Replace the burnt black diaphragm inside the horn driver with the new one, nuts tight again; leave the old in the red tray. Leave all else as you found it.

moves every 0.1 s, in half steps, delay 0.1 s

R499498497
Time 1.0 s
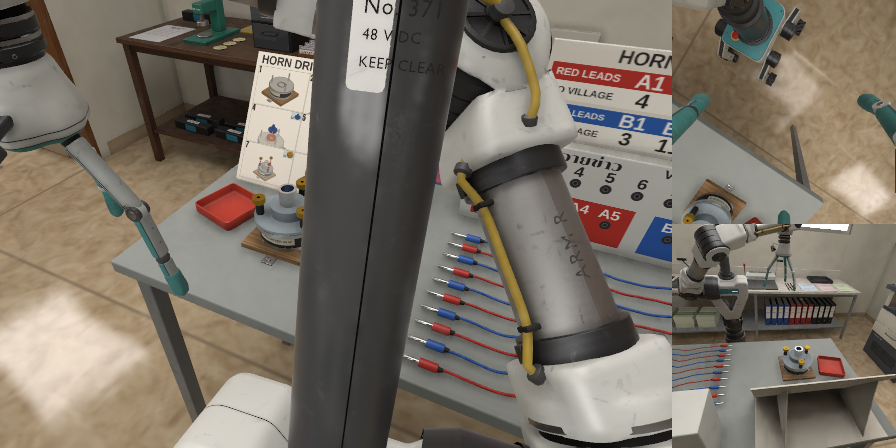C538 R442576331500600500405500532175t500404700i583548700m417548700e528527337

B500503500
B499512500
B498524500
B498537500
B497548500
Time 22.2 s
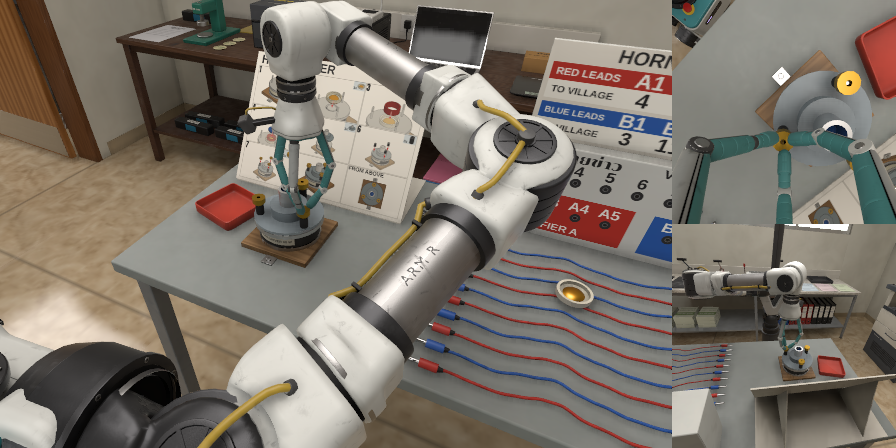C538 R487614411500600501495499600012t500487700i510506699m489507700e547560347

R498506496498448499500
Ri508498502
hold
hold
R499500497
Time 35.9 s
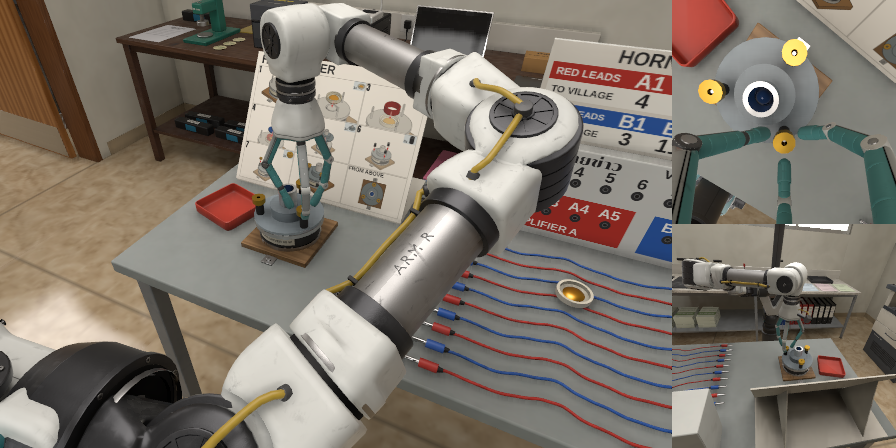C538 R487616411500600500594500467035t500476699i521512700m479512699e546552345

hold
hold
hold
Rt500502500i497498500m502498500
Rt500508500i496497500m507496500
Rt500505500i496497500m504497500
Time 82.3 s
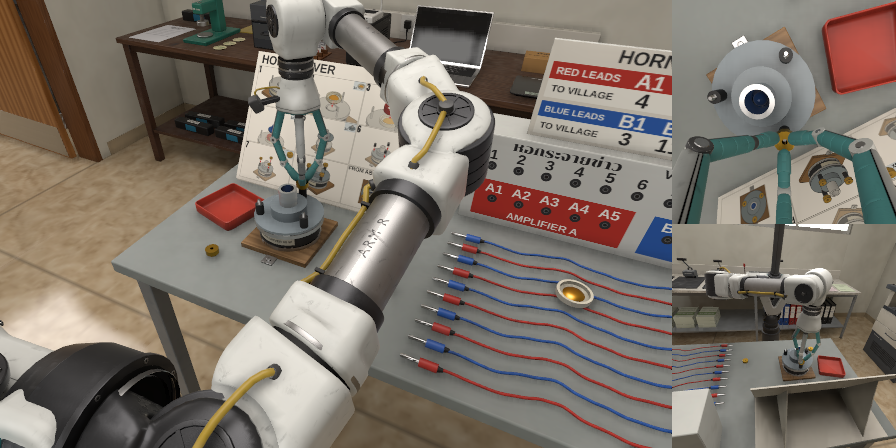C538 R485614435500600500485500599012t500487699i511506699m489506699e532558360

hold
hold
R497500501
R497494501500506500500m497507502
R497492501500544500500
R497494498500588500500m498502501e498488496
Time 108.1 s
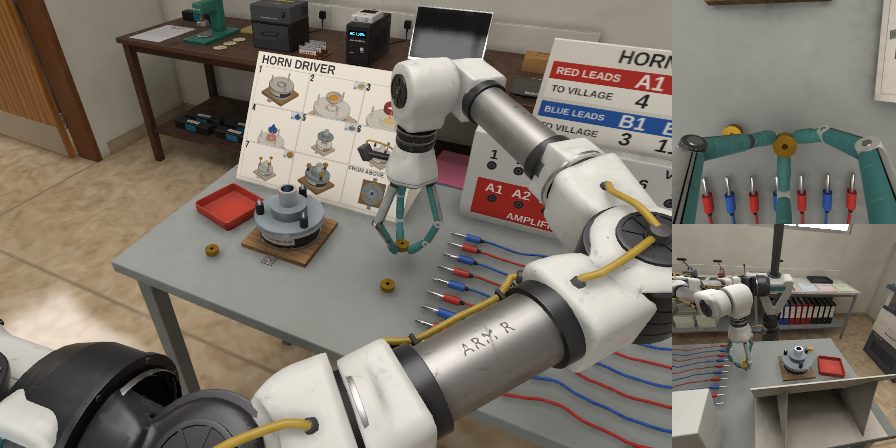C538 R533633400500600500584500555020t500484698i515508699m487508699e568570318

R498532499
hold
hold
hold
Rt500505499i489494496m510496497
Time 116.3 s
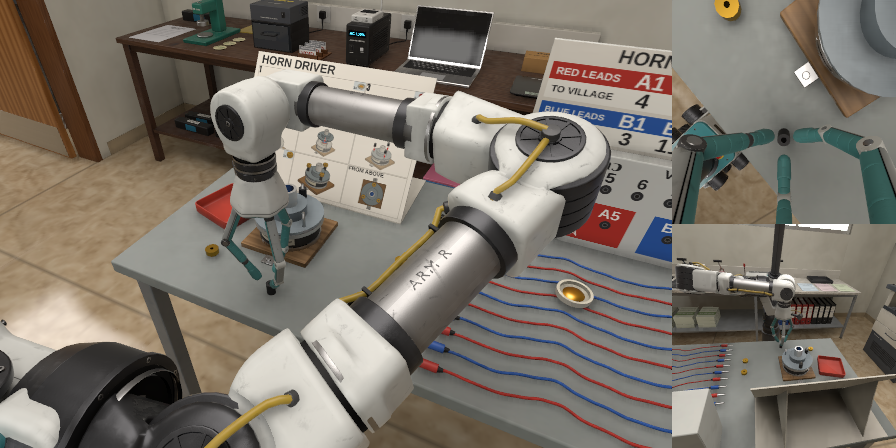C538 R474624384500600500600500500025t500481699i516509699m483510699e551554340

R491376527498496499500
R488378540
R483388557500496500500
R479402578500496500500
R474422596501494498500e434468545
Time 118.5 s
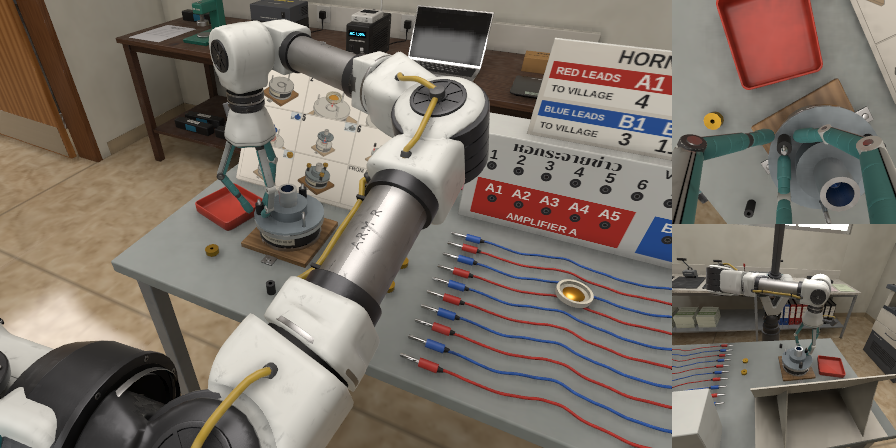C538 R465623421500600500600500508021t500483699i515508699m485509699e530554359

Rt500504500i497498500m504498500
Rt500504500i497498500m504498500
Rt500504500i497498500m503498500
Rt500499500i496498500
Rt500503499i496498499m505497498
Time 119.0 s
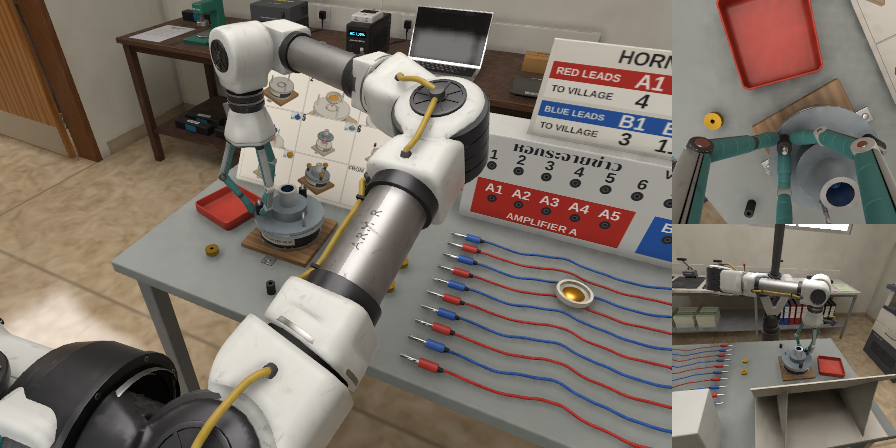C538 R465623421500600500600500508013t500487700i512506700m489507700e530554359

Rt500508497i491495496m510494496
Rt500507498i493496497m508495497
R498496499
R498480499
R498460499
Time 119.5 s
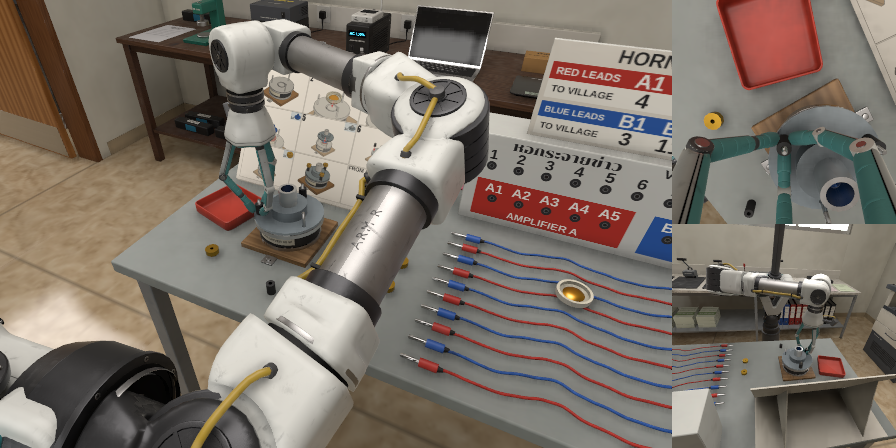C538 R466622421500600500600500508011t500488699i511506699m490506699e530554359

R497432498
R497410498
R489390498
R476384497
R446402494t500506498i492496497m509495497
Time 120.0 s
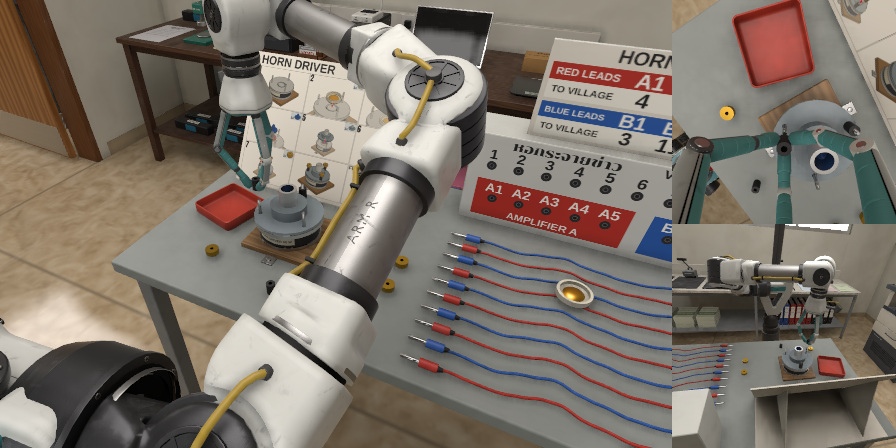C538 R464604421499600500600501508011t500488699i511506699m490506699e526546358

R415430491e432464518
R392476490i492495497m509494496e425476525
R383514489e426492531
R392552490t500507498e439516536
R406578491i491495496
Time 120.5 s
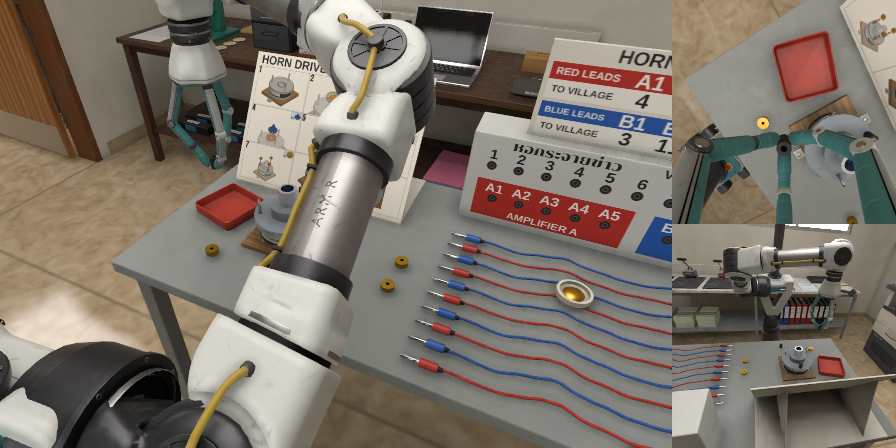C538 R444599419500600500600500508011t500488699i511506699m490506699e511541363

R428600492
R446614494m509494496
R464618495500500500500t500508497m510494496
R475616495
R486606496i490495496m510493496e503546518
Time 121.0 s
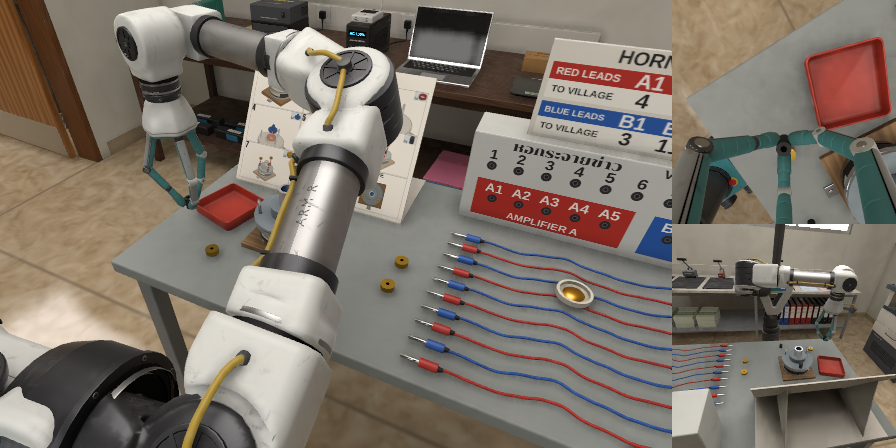C538 R432623418500600500600500508011t500489699i511506699m490506699e507551370

R493594496i490494496
R497574498
R497554498
R497532498
hold
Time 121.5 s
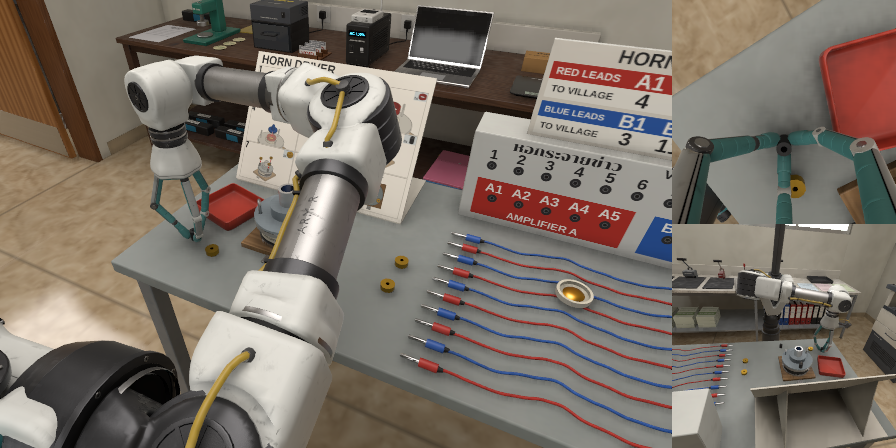C538 R432639418500600500600500508011t500489699i511506698m490506699e508558372

R498502499
hold
hold
R498498499
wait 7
Rt500505498i493497497m507495497
Rt500502499i498499499m502498499
Rt500499500i501500500m499500500
Rt500499500i501500500m499501500
Rt500498500i502501500m498501500
Rt500498500i502501500m498501500
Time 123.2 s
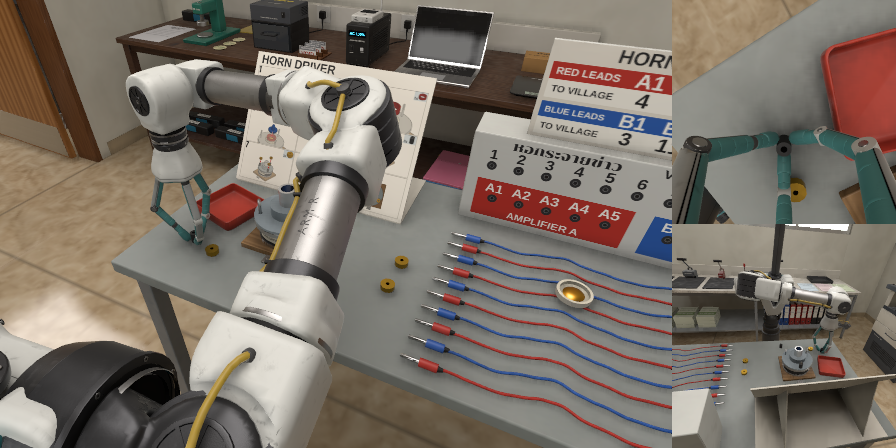C538 R432639418500600500600500508016t500486698i513507698m488507699e508558372

Rt500496500i503502500m497502500
Rm496502500
Rt500497501i502502501
Rt500498501
R498494499i501501501
R498478499
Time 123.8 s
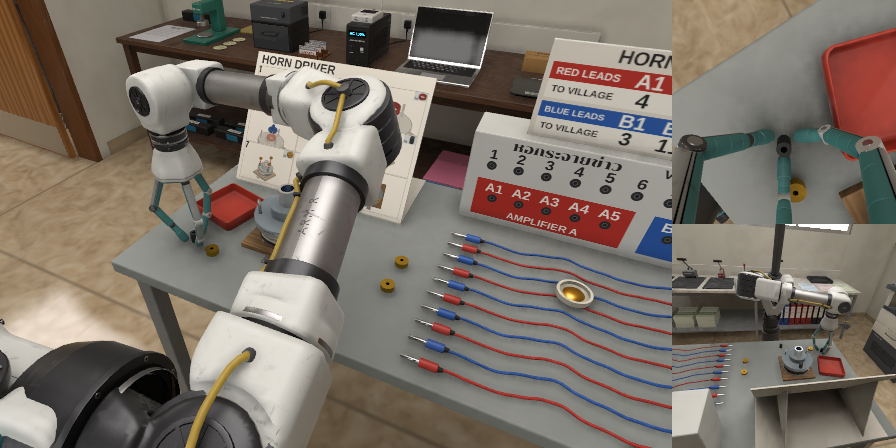C538 R432638418500600500600500508025t500481699i517509700m484509699e508558372

R498458499
R498428499
R500404500
R508382502
R522374506
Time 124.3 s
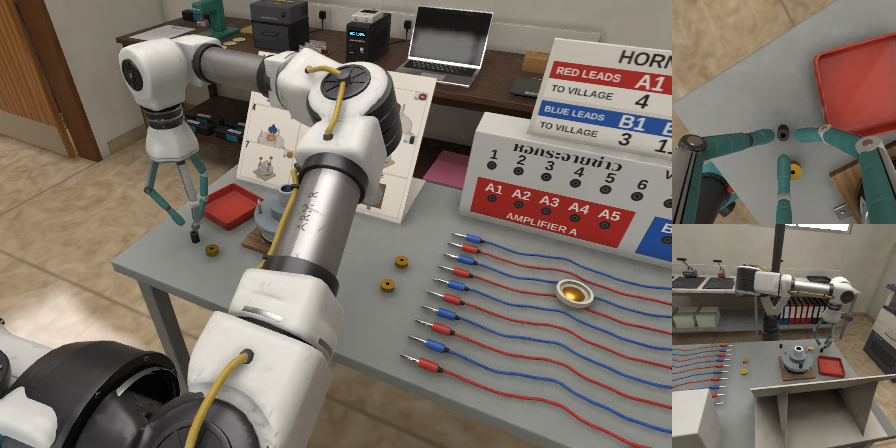C538 R432623418500600500600500508025t500481699i517510700m484509699e507552370

R546380513
R568392519e525462473
R589410527e534474474
R605428531e544482473
R614448535e547492475
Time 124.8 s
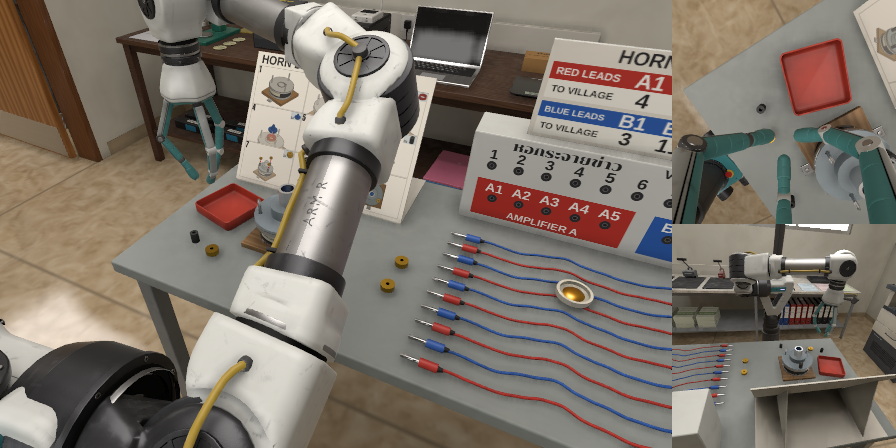C538 R447601423500600500600500508025t500481699i517510700m484509699e513544364

R622464537
R624476538
R626488539
R622506537
R610530534
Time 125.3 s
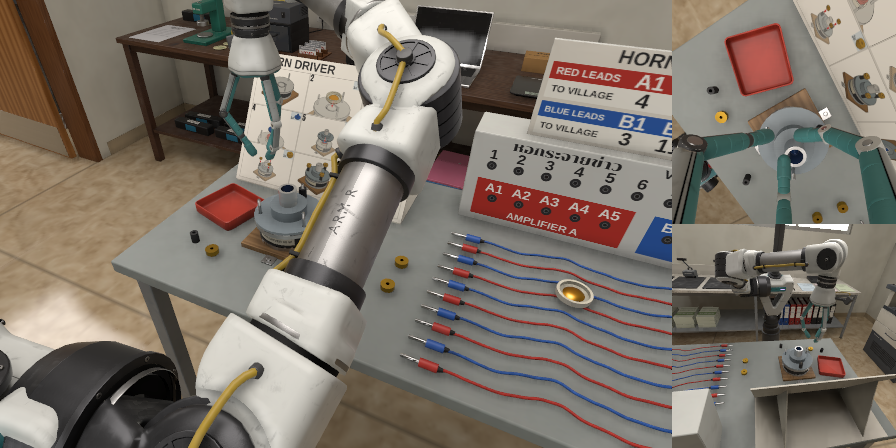C538 R474597431500600500600500508025t500481699i517510700m484509699e523545359

R578566525
R543596514
R516606505
R501598498
R497576498
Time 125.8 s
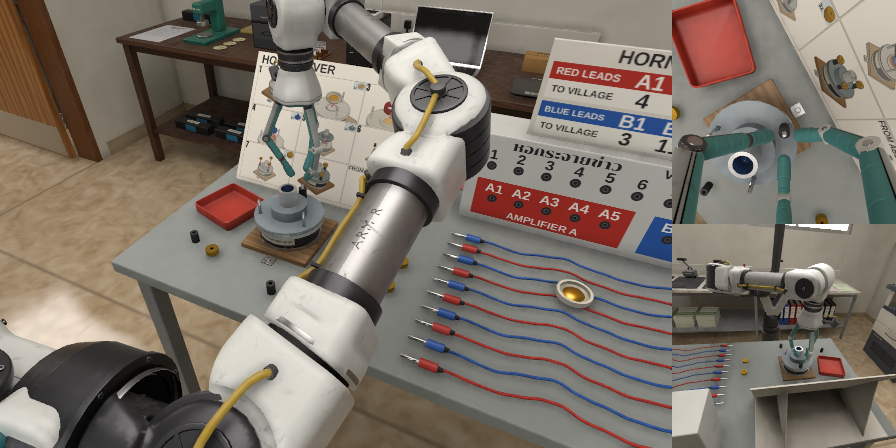C538 R486615435500600500600500508025t500481699i517510700m484509699e531554359

R497556498e510524503
R498532499
hold
hold
hold
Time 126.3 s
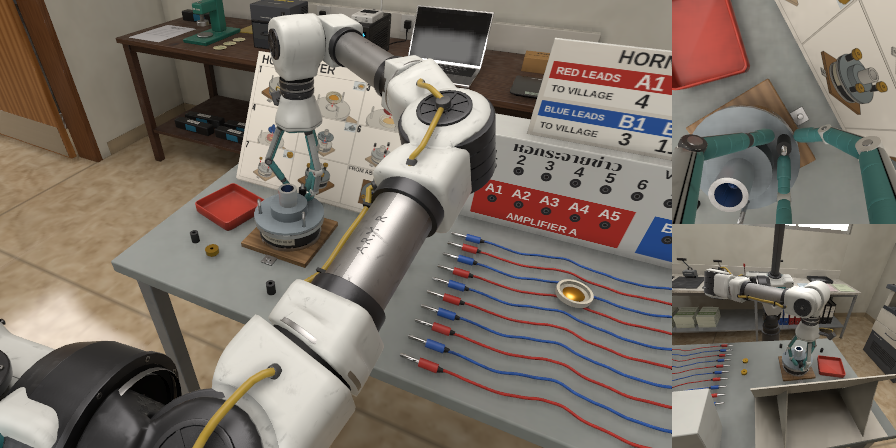C538 R485623435500600500600500508025t500481699i517510700m484509699e533557359

hold
Rt500503500i497498500m502499500
Rt500505500i495497500m504498500
Rt500505500
Rt500505500i495497500m504498500
Rt500504500m504498500
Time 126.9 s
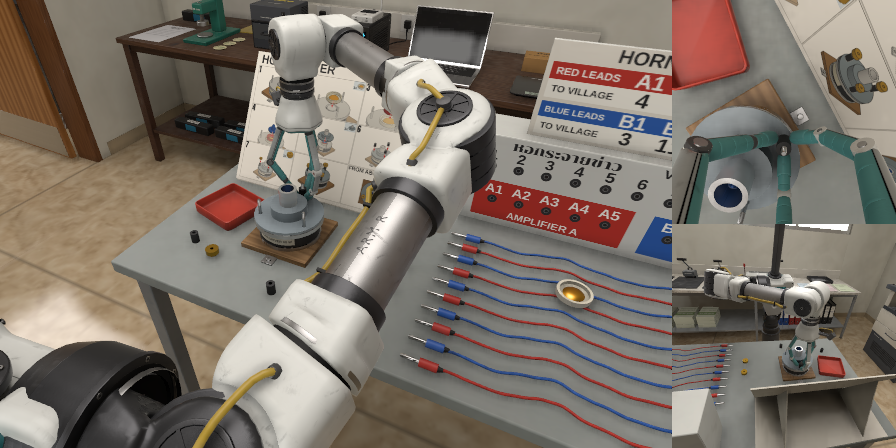C538 R485623435500600500600500508013t500487700i511506700m488507699e533557359

Rt500501500i499499500m499500500
Rt500504498i494497497m504497498
Rt500508497i489494495m510494496
R497494498t500508497
R497474498i490494496
R497450498t500506498i492495497m507496498
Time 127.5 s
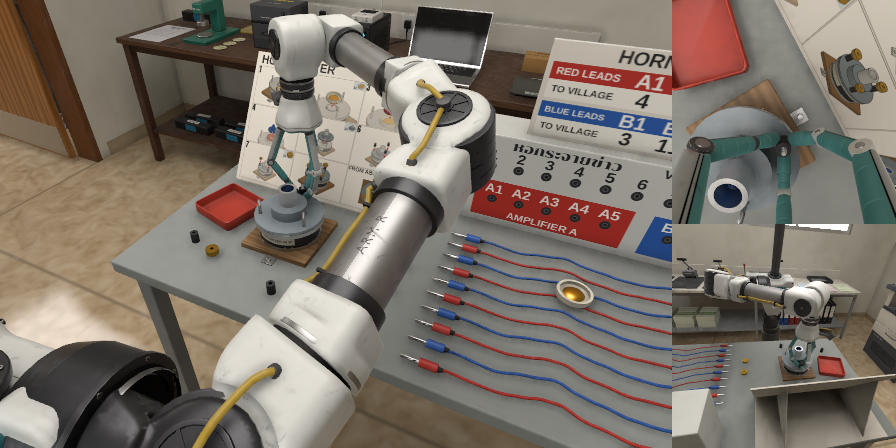C538 R485623435500600500600500508011t500488699i510506699m489506699e532557359

R497418498500502500500m506496498
R500394496i492496497
R516380489500504500500m507496497
R538382478500506500500
R571412463500508500500
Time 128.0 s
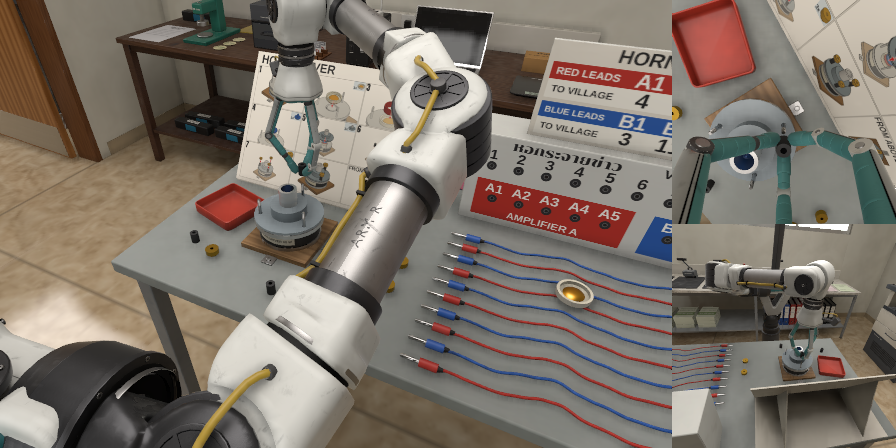C538 R487604434500600500600500506011t500489699i510506699m489506699e530548357

R599448449500508500500
R616488441500508500500e578504435
R621514441500508500500e584514429
R613542441498508499500
R605564448498508499500
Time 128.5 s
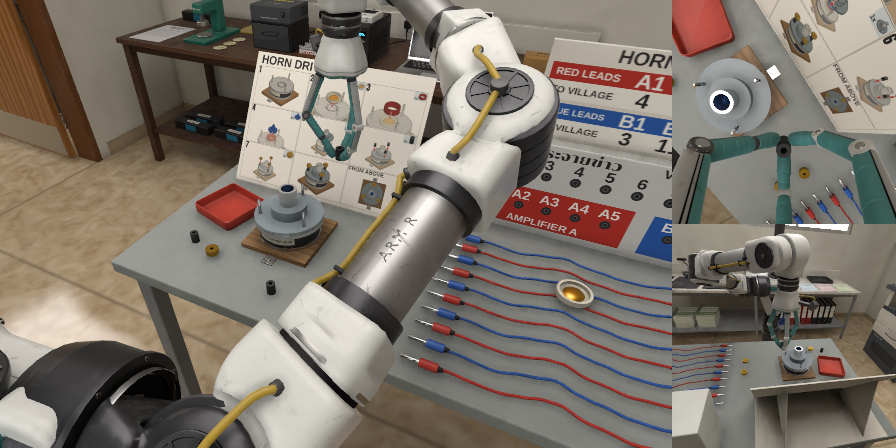C538 R509597423499600501600501500011t500489699i510506699m489506699e546548342

R588590457498508499500
R571606463498508499500
R550620471499508497500
R533624480500508500500e538556476
R519618488500508500500
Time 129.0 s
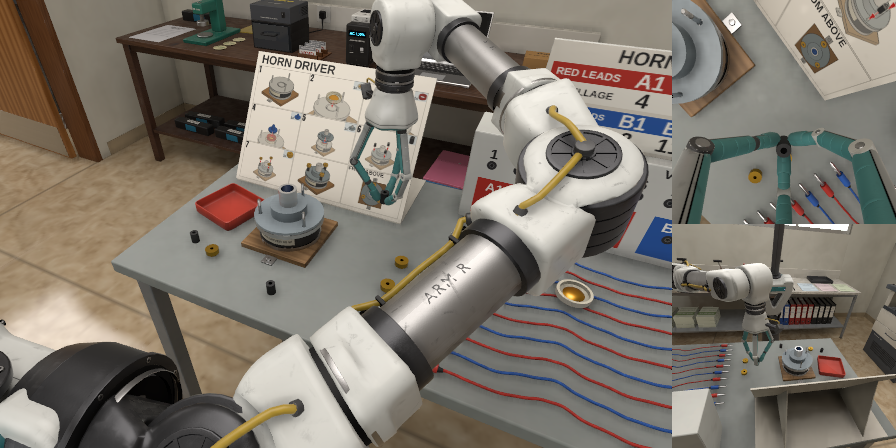C538 R527621415500600500600500494011t500489699i510506699m489506699e559559332

R510604492500506500500
R502580497
R499560497500502500500
R498532499i493495497m508496497
R498514499
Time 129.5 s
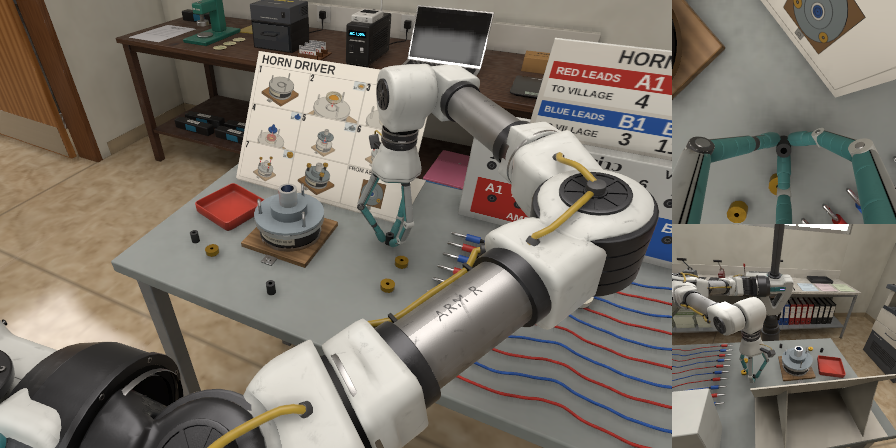C538 R529638414500600499600500491011t500489699i510506699m489506699e561567331

hold
R497500498
Rt500507498i491494497m509495497
Rt500505499i493496498m507496498
Rt500501499i498499499m502499499
Rt500499500i501500500m499500500
Rt500498500i501501500m499501500
Rt500498500i502501500m498501500
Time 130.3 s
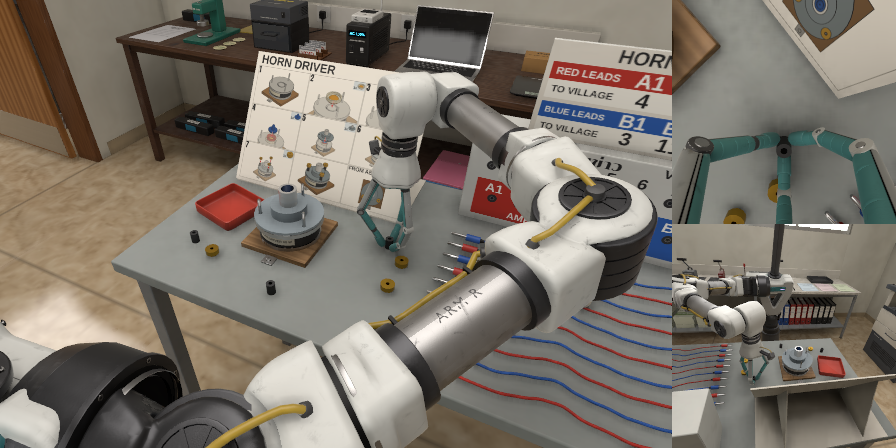C538 R529639414500600500600500491013t500488699i511506699m488507699e562567331

Rt500497500i502501500m498501500
Rt500494500i507504500m495503500
Rt500488500i511507500m490506500
Rt500487500i511507500m489506500
Rt500491501m493504501
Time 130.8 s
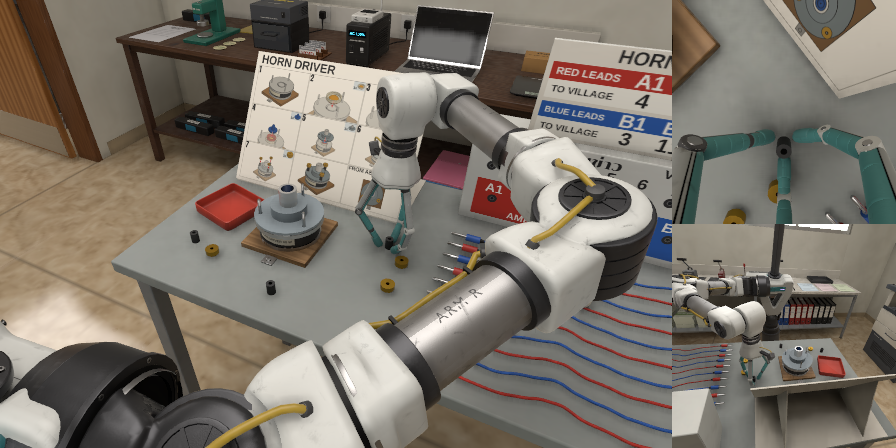C538 R529639414500600500600500491034t500477699i520512699m480512699e562567331

hold
Ri501501500
R498494499
R498478499
R496456500
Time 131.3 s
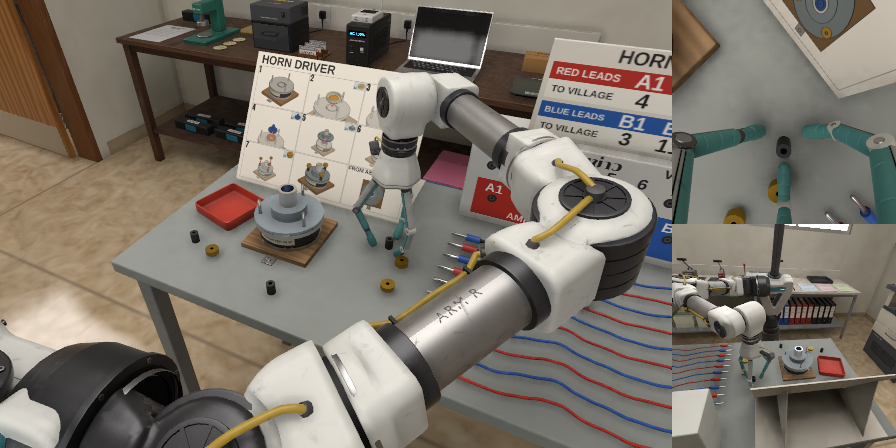C538 R529638414500600499600500491046t500471700i525515699m475515700e562567331

R494426499501498498500
R490402501501496498500e486462504
R483384502500494500500e479450508
R473374503500492500500
R460374504500492500500
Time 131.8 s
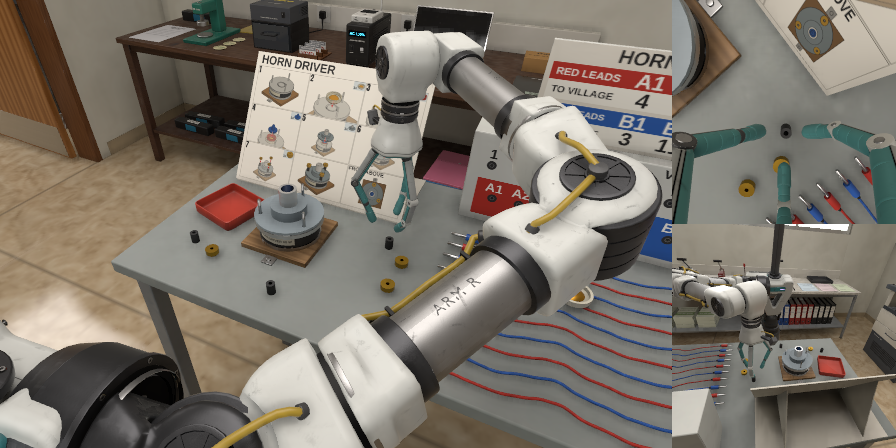C538 R527619415500600500600500494046t500471700i525515699m475515700e558558332

R443380506500492500500
R425392509500492500500
R409404513500492500500
R393420516500492500500
R383438517500494500500e436462550
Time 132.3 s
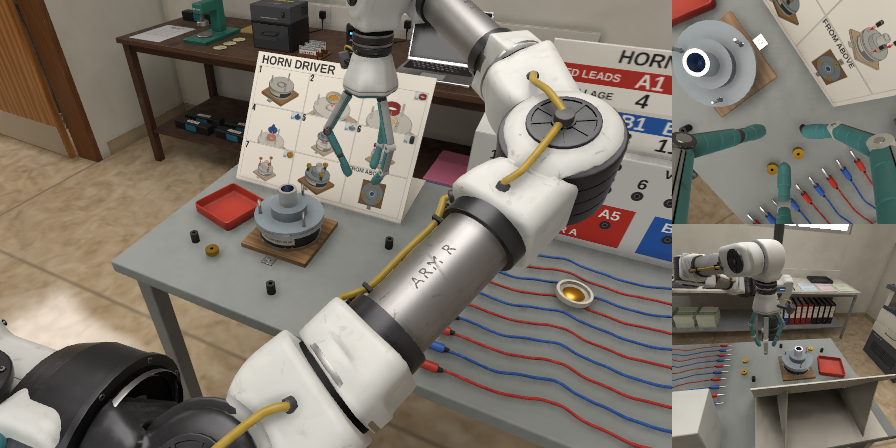C538 R511596417500600500600500500046t500471700i525515699m475515700e548547339

R375458519498494499500e432470553
R372474520500492500500e429474553
R373498518500492500500
R388526517500492500500
R420562509500494500500
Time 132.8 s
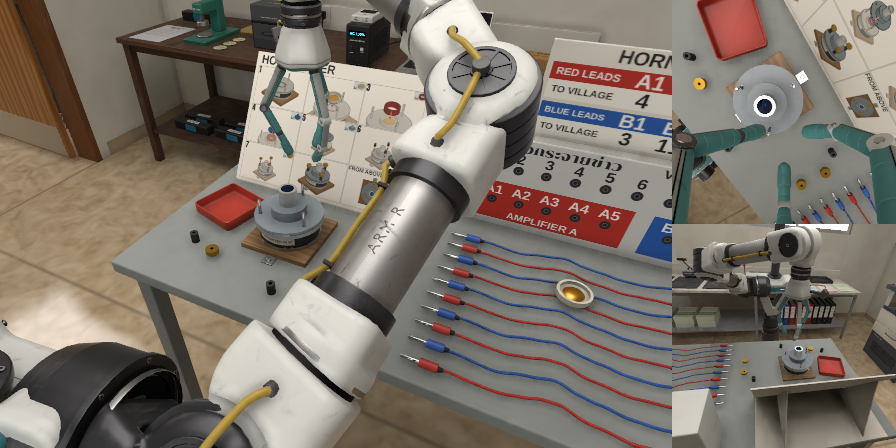C538 R485592421500600499600500505046t500471700i525515699m475515700e533542350

R456592504502494501500
R484604500
R497596498
R499574497
R498554499
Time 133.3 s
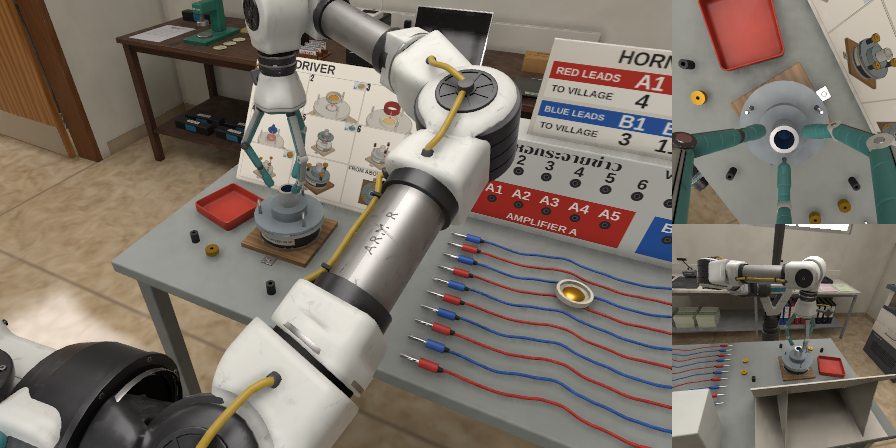C538 R479613422500600500600500508046t500471700i525515699m475515700e536551354

R497532498
hold
hold
R498498499
hold
hold
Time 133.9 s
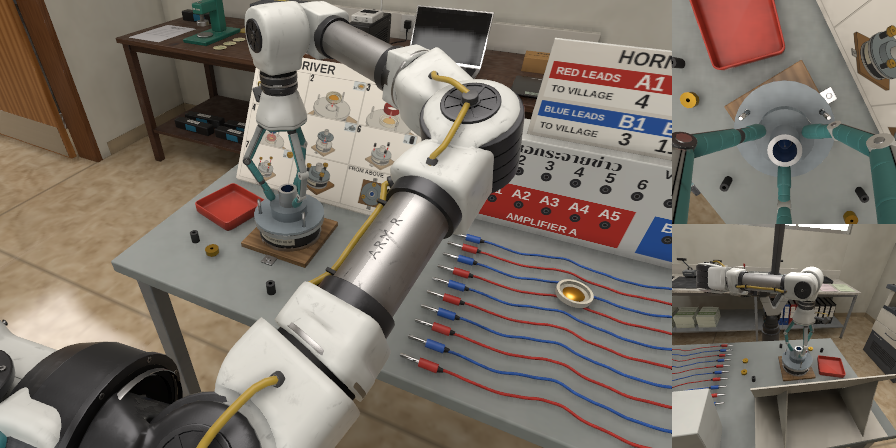C538 R479616422500600500600500508046t500471700i525515699m475515700e537553354

Rt500501500m501499500
Rt500507500i496497501m506496500
Rt500512500i491494501m510494500
Rt500502499i499499499m502499499
Rt500508497i491495496m510494496
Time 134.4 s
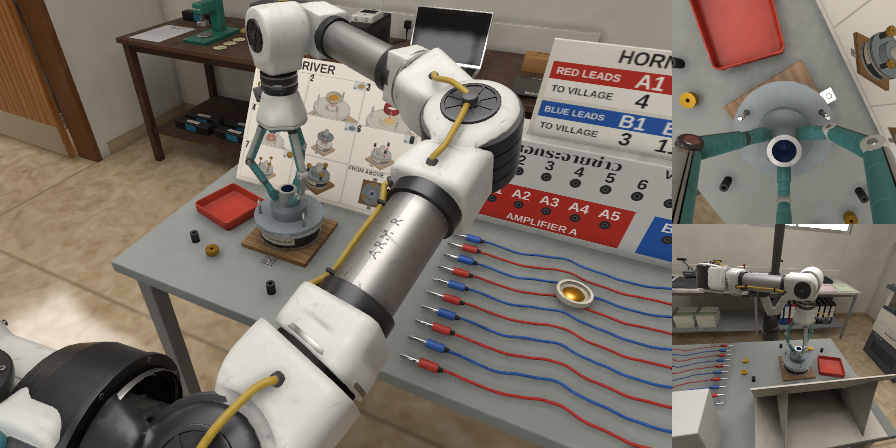C538 R479616422500600500600500508033t500478700i520512700m480511700e537553354

Rt500517494i480488492m521487492
Rt500525491i470482488m531482487
R498484499e495492501
R498468499t500516495i479488493m521489492e492482498
R497438498t500515496e487470495
R497412498t500517495i474487490m523487491e483468497
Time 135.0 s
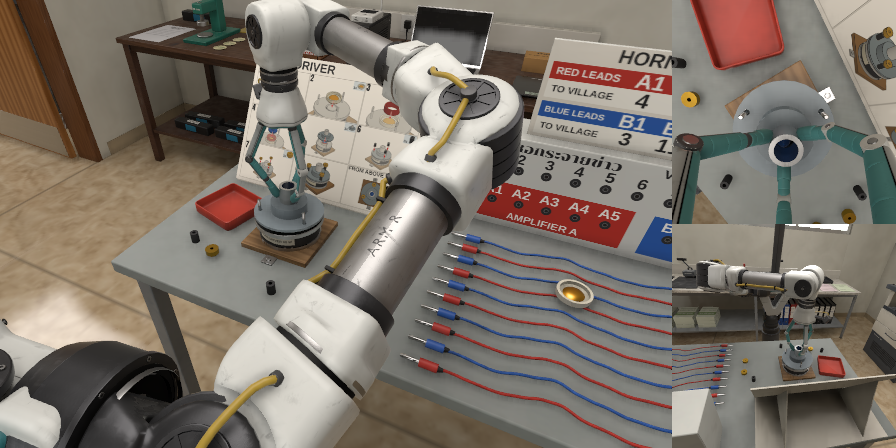C538 R479612422500600500600500508029t500480698i520511699m483510699e536550353

R497390498t500520494i471485488m526485489e477462496
R498376496t500522492i468483486m530484487e469456498
R507392472e491458481
R525422434t500521493
R541462399
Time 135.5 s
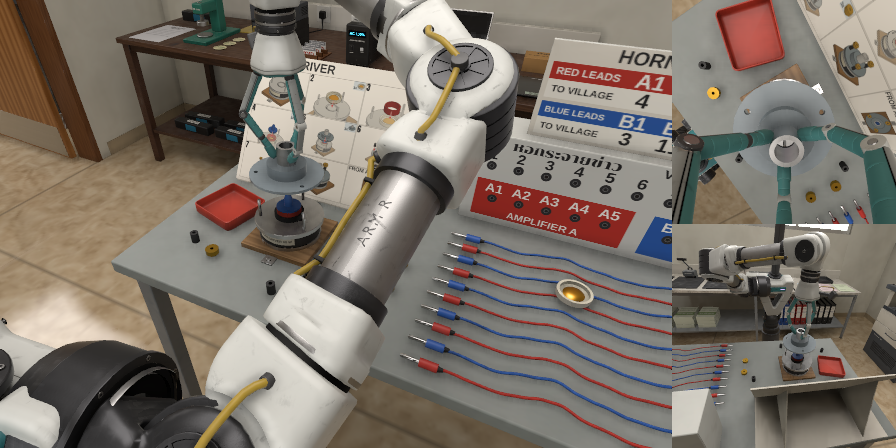C538 R481591418500600500600500508028t500481698i519511699m483510699e534541349

R552490384
R552506380
R549516381498500499500
R547528384e576526415
R544542389
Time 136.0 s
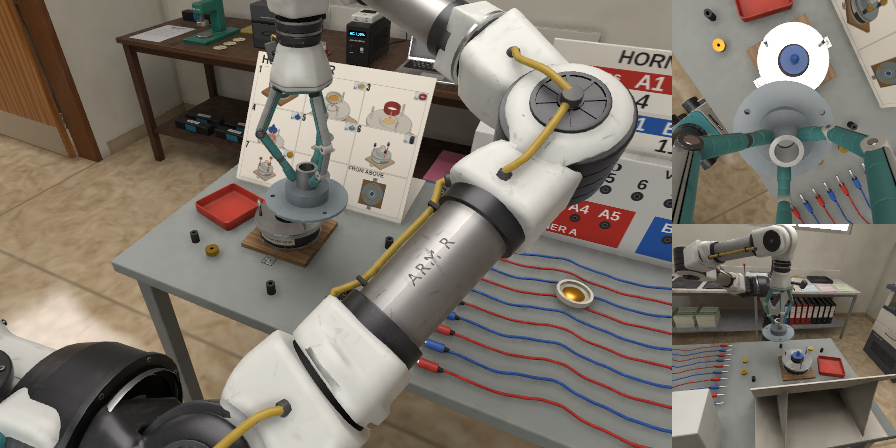C538 R494593391500600501600500508028t500481698i519511699m482510699e552544331

R538564404
R529588424
R518606450m531485487e543558463
R508616475e534556478
R500610488e523550493
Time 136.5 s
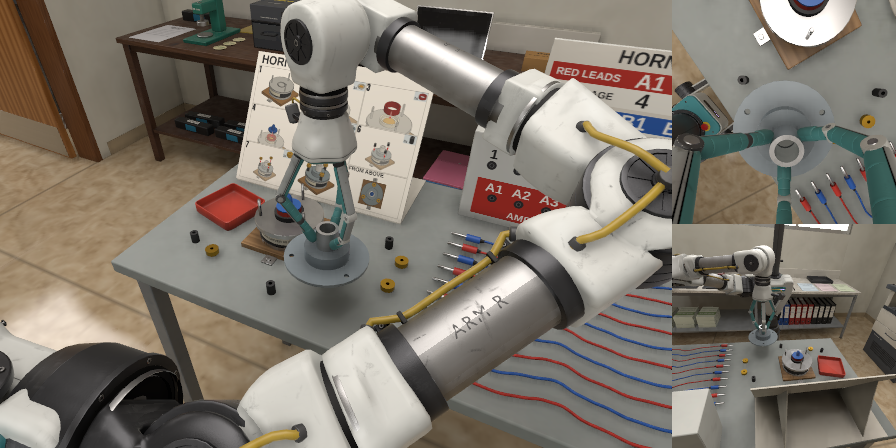C538 R499612378500600501600500508028t500481698i520511699m483511699e563554319

R498600496e516544500
R497580501e513540501
R498560499e509530501
R497538498t500520494i467483486m531485487e509522496
R497518498t500519494i467485486e504510498
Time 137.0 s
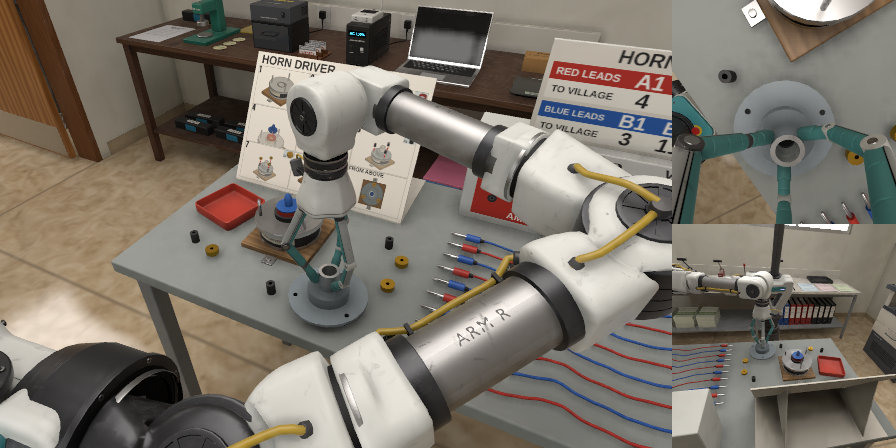C538 R499629378500600500600500508027t500483697i521510699m482509699e565561320

Rt500517494i466487486m533488486
hold
Rt500514495i465489486m535490486
Rt500513496i468487487m533488487
R498500499t500506498i483495495m517496495
Rt500499500i500500501m500500501
Ri501500500m499500500
Rt500499500i501501500m499501500
Rt500498500i501501499m499501499
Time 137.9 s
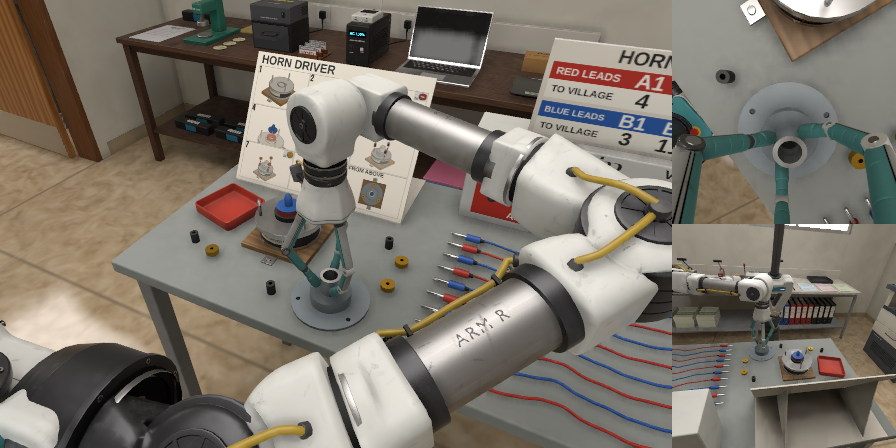C538 R499630378500600500600500508030t500483697i524510699m479509699e565561320

Rt500497500i502502500m498502500
R498498499t500491501i504504500m495504500
Rt500491502i502503501m496504501
Rt500493501i500502500
Rt500497501m499502500
